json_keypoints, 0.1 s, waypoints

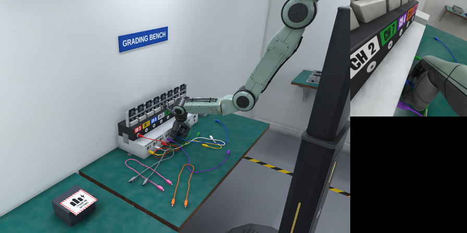R 620 63 21, 24 28 -93, 5 -96 -28, 0, tips 22 42 128, 24 67 131, 8 54 76, -13 51 67. Base. Camera -300 1133 860, 58 -68 -45, -75 -66 2
{"arm": {"points": [591.8, 29.0, 132.2, 619.9, 72.4, 23.5, 620.9, 53.2, 18.0], "thumb": [21.6, 41.9, 128.3], "index": [24.5, 67.3, 131.1], "middle": [8.1, 54.1, 75.6], "ring": [-13.3, 51.5, 67.1]}, "base": [0.0, 0.0, 0.000]}

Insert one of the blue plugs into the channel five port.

{"arm": {"points": [591.1, 31.0, 132.7, 619.3, 75.1, 24.2, 620.5, 55.0, 18.4], "thumb": [21.8, 40.9, 128.4], "index": [24.5, 66.3, 131.1], "middle": [8.1, 53.8, 76.4], "ring": [-13.4, 51.5, 67.1]}, "base": [0.4, 0.0, 0.000]}
